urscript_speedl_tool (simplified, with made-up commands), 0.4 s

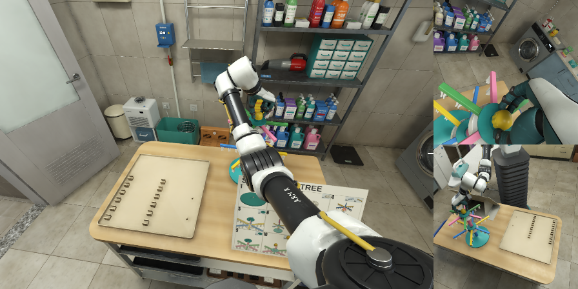R 167 425 651, 0 100 0, 89 0 46, 29, tips 15 24 124, 24 68 126, 6 69 126, -10 43 56, -22 42 51. Base. Head -30 42. Camera 790, 0 67 74, 100 0 0

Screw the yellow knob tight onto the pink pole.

speedl(in_tool([-0.002, 0.001, -0.001, 0.00, 0.00, -1.94]), a=5)
rq_move(167)
set_thumb([0.000, 0.000, 0.000])
set_index([0.000, 0.003, 0.000])
set_middle([0.000, 0.000, 0.000])
set_ring([0.000, -0.005, 0.011])
set_little([0.000, -0.004, 0.008])
set_base([0.000, 0.000, 0.000])
set_head([0.00, 0.00])
